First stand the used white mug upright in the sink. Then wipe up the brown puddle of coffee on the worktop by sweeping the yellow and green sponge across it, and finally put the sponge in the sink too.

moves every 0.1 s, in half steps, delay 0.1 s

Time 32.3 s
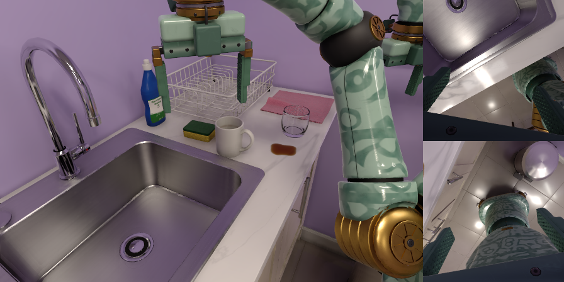C533 R599569396500600500597500525110e669534400 L493547347500600500597500525110e554528364

hold
R502500499
L499504506
L497510518499498498500e504502502
R499498498 L494518532495494496500e508500502
L492526543493494497500e510502505
L491534558492492498500e513506509
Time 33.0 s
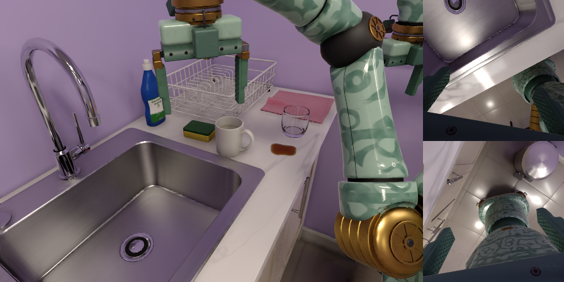C533 R599569396500600500597500525110e669534400 L493550350502600499596499527110e554529364

L491542572493490500500e514508510
L494548584494490502500e516508511
L501554594497488502500e519508512
L509558603499486506500e519508512
L515560609502484506500e522510512
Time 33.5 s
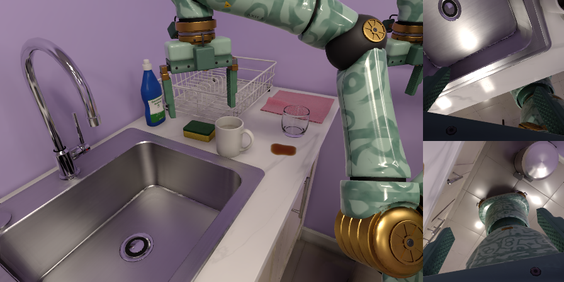C533 R599569396500600500597500525110e669534400 L491562370503600492594500535110e558531367

L524560613503484505500e522510512
L532558607508484505500e521508510
L537556600509484504500e521508508
R502500499 L541550590509484504500e519508507
L540540574508486502500e516506506
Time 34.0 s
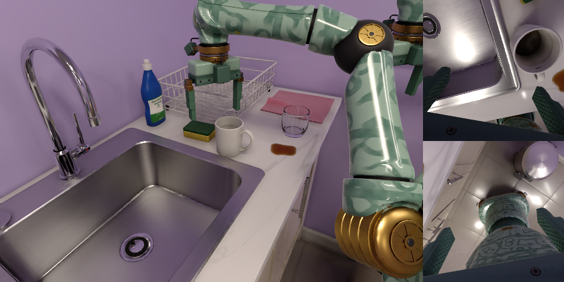C533 R599569396500600500597500525110e669534400 L498578398500600495587502548110e563533370

L534528554507488500500e512504504
L524518534506492498500e508502502
L511508517e502500499
hold
hold
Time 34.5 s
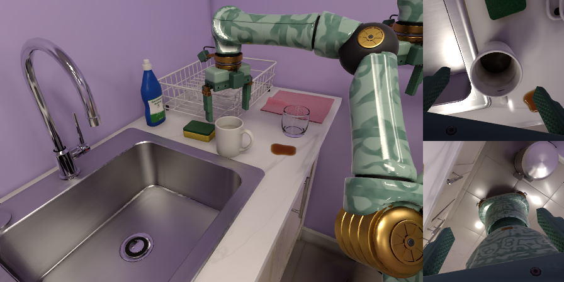C533 R599570396500600500597500525110e669534400 L506585411500600499583500556110e566534371

L501498497
hold
hold
hold
L501496497
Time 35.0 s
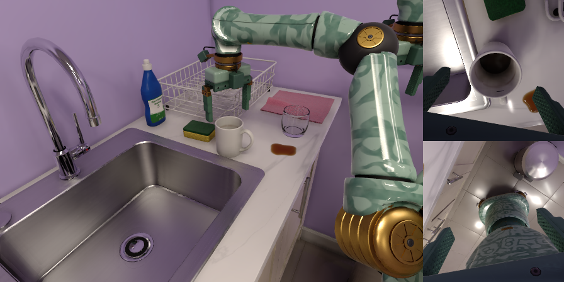C533 R599569396500600500597500525110e669534400 L506585412500600500583500556110e566534371

hold
L501498497
hold
hold
R513498501 L502508499
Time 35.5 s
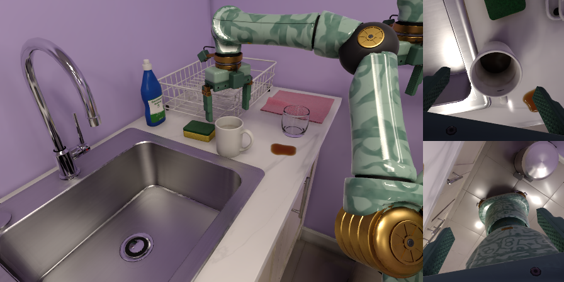C533 R599570396500600500597500525110e669534400 L506585411500600500583500556110e566534371

R527498505 L502518499
R544498510 L503536501
R558500513 L503552501
R563500514 L504560500
R561498514 L506556501e513516513
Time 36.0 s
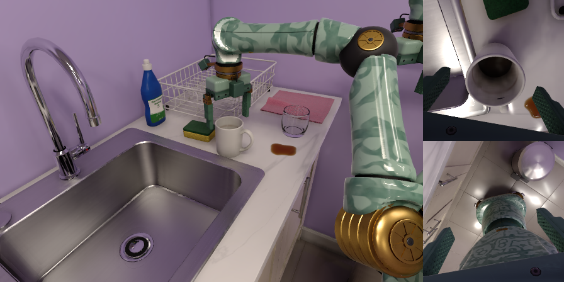C533 R608570398500600500597500525110e677535401 L506592411500600500583500556110e568537373

R550498511 L503544501
R535498506 L502528499
R518498503 L500512500
hold
L499498498
